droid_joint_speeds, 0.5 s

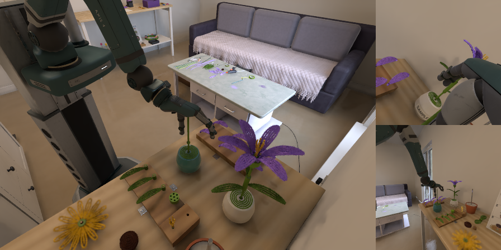R joints 2 37 122 -38 0, 640 -6 1024, 38 -2 -93, 93 -3 38, 96, tips 15 -12 123, 24 106 124, 6 106 125. Torso joints 757. Base. Camera 823 -403 1443, -35 66 -66, 88 47 -1

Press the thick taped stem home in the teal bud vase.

[0.00, 0.20, -0.05, -0.27, 0.01, 0.00, 0.000, 0.000, 0.000, 0.000, 0.000, 0.000, 0.000, 0.000, 0.000, 0.000, 0.000, 0.000, 0.000]
